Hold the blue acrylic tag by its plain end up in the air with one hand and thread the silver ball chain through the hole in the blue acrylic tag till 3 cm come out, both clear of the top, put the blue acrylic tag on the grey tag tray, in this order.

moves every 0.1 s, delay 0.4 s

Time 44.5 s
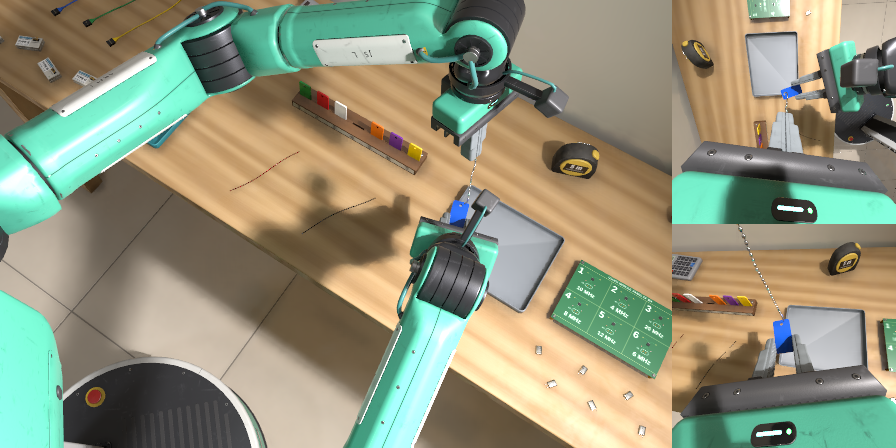C567 R546708342523571567595500468024e492699227 L546675352512598486425500434000e459661386

L475510514500489501500e476496521
L470514517500487502500e472505521
L467516518500485502500e469508521
L463518521500483503500
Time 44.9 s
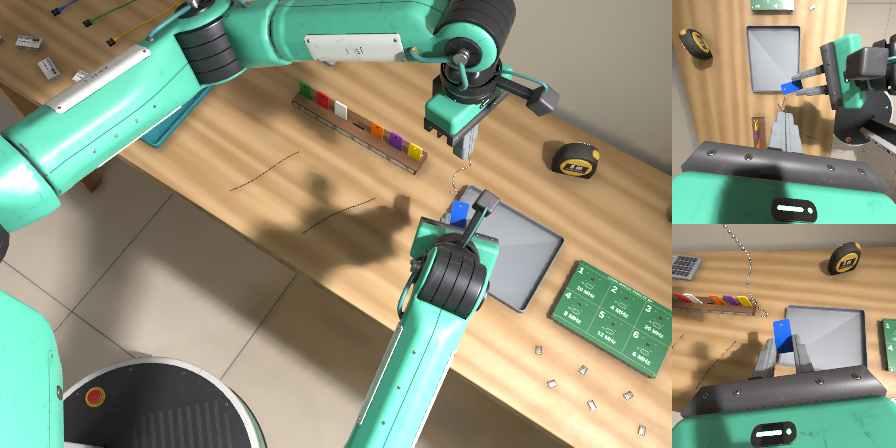C567 R546709342523571567595500468024e492699227 L544677354511599488428500431000e456659389

L461519522500482503500
L461519522500482503500
L461519522500483503500
L461519522500483503500
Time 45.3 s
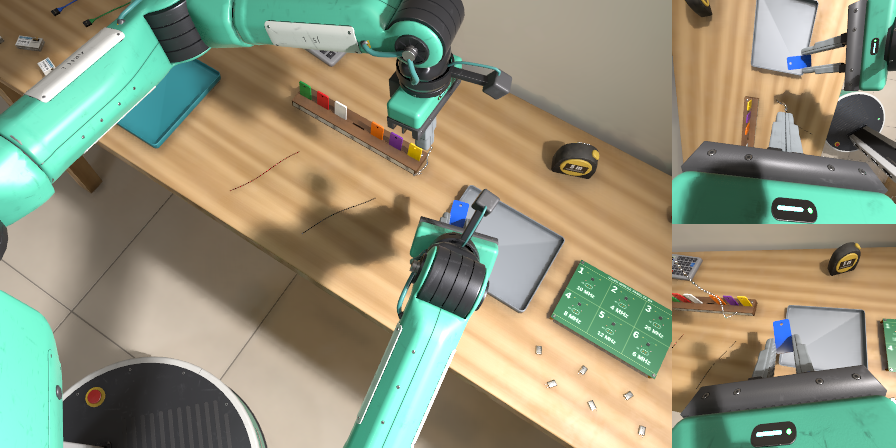C567 R546708342523571567595500468024e492699227 L532683361512599490442499418000e443660399

L462519521501482503500
L465521518501482503500
L468524514500482502500
L473527509500482502500
